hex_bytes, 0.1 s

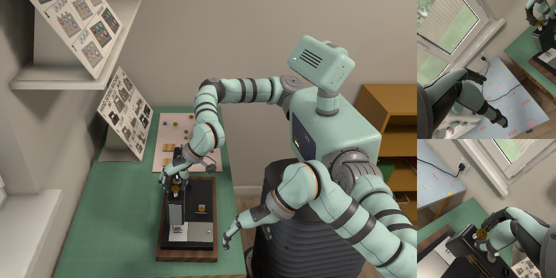R -77 708 717, 0 100 0, -99 0 -10, 28, tips 13 19 104, 19 59 105, 6 60 105. L 107 623 473, 0 100 0, 98 0 18, 81, tips 13 10 103, 18 -89 104, 3 -90 105. Base. Camera 966, 2 59 81, 100 -3 0

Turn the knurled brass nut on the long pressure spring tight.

8027FD8047FF7FB603A63800800800800800800800800800800800800800800800000800800800800800800800800800800800800
